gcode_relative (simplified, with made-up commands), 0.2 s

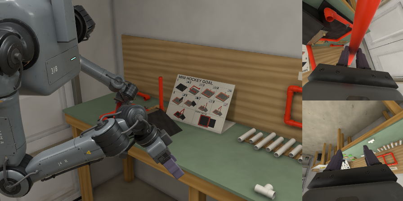R 429 -86 357, 52 22 -83, -39 92 0, 64. L 39 701 243, -47 70 -54, -86 -24 45, 25. Base. Camera 526 -886 873, -18 92 -36, 98 18 -4

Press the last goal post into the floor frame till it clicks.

T2 G91 G1 X8.3 Y4.4 Z2.4 A-5.9 B10.1 C-6.8 S0.4
